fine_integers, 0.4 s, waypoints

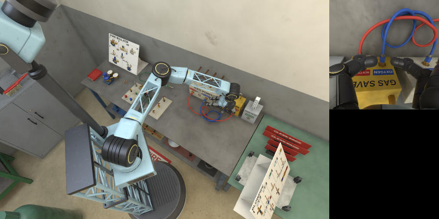R 772 220 102, -3 15 -99, -60 79 14, 26, tips 0 -26 158, 30 124 157, 0 24 160, -30 124 157. Base. Camera 278 -404 1344, 6 55 -84, 94 -32 -15
77190,21984,10152,-9882,29520,2379,2632,0,-2599,15784,3034,12405,15750,0,2363,15990,-3035,12424,15745,0,0,0

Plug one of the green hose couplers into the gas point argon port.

76198,22818,10316,-9765,29580,2367,2636,0,-2592,15800,3034,12450,15706,0,2376,15982,-3034,12450,15722,-1,0,-1
